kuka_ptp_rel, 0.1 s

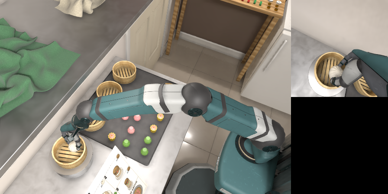R joints -25 55 63 37 34, 693 330 141, -24 26 -93, 96 -5 -26, 25, tips 15 19 125, 16 73 125, 6 45 63. Torso joints 691. Base. Camera 300 545 1016, 24 -54 -81, -87 -49 7

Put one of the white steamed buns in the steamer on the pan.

PTP_REL {A1 0.03, A2 0.52, A3 0.07, A4 -0.59, A5 -0.02}
GRIP(10.1)
